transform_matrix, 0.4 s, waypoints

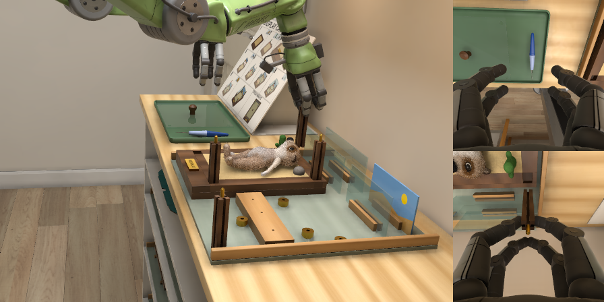R 638 92 141, 34 0 -94, 0 100 0, 10, tips 19 -13 145, 18 13 146, -18 3 145, -18 -6 146. L 439 300 161, -1 -1 -100, 0 -100 1, 65, tips 19 41 147, 18 -40 147, -18 -40 147, -18 40 147. Base. Camera 145 -1015 455, 25 91 -34, 97 -24 7
right matrix: -0.940 0.000 0.342 0.638 0.000 1.000 0.000 0.092 -0.342 0.000 -0.940 0.141; gripper: 0.010; thumb: 0.019 -0.013 0.145; index: 0.018 0.013 0.146; middle: -0.018 0.003 0.145; ring: -0.018 -0.006 0.146
left matrix: 1.000 -0.002 -0.007 0.439 -0.002 -1.000 -0.006 0.300 -0.007 0.006 -1.000 0.161; gripper: 0.065; thumb: 0.019 0.041 0.147; index: 0.018 -0.040 0.147; middle: -0.018 -0.040 0.147; ring: -0.018 0.040 0.147
base: 0.000 0.000 0.000

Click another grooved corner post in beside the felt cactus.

right matrix: -0.940 -0.004 0.342 0.634 -0.003 1.000 0.002 0.091 -0.342 0.001 -0.940 0.140; gripper: 0.000; thumb: 0.019 0.020 0.124; index: 0.018 -0.034 0.109; middle: -0.018 -0.041 0.106; ring: -0.018 0.038 0.107
left index: 0.018 -0.041 0.147; middle: -0.018 -0.041 0.147
